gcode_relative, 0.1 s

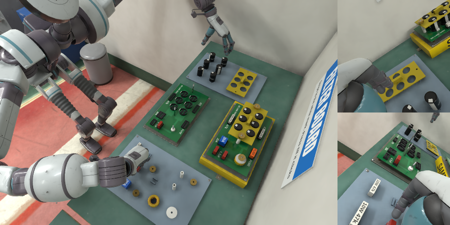R 743 -243 845, 0 0 -100, 5 100 0, 21, tips 22 29 153, 22 87 155, 9 54 92. L 722 487 973, 0 -1 -100, -100 0 0, 119, tips 21 14 152, 30 -130 154, 6 -130 154. Base. Camera 1031 -477 1721, -31 50 -81, 84 54 2

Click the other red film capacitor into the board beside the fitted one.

T1 G91 G1 X0.4 Y-0.4 Z-1.7 A0.0 B0.0 C0.0 S15.8
T1 M100 (thumb) 0.5 2.0 0.0
T1 M100 (index) 1.0 -1.0 0.0
